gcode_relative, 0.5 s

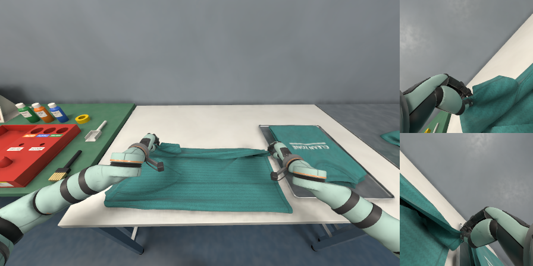R 581 -313 64, 57 0 -82, 82 0 57, 0, tips 11 39 102, 16 47 104, 4 46 104. L 566 179 113, 47 0 -88, -88 0 -47, 0, tips 12 -38 102, 20 -46 105, 5 -49 105. Base. Head 0 30. Camera 184 -1 519, 75 0 -66, 0 -100 0

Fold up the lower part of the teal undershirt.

T1 G91 G1 X-14.3 Y-0.9 Z5.7 A0.0 B-3.9 C0.0 S0.0
T2 G91 G1 X-23.7 Y4.9 Z0.8 A0.1 B-4.5 C0.0 S0.0
